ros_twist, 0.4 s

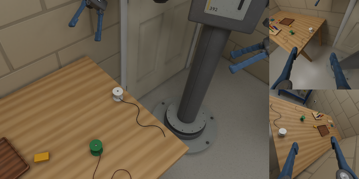R 455 -528 302, 83 3 -55, 49 -50 71, 124. L 394 74 290, 15 -74 -66, -96 4 -27, 124. Camera 1180 -78 915, -62 -19 -76, -33 94 4

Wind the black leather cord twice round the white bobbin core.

right_twist: {linear: {x: 0.009, y: 0.033, z: -0.030}, angular: {x: -0.88, y: -0.01, z: 0.65}}
right_gripper: {position: 0.124}
left_twist: {linear: {x: 0.000, y: 0.000, z: 0.000}, angular: {x: 0.00, y: 0.00, z: 0.00}}
left_gripper: {position: 0.124}
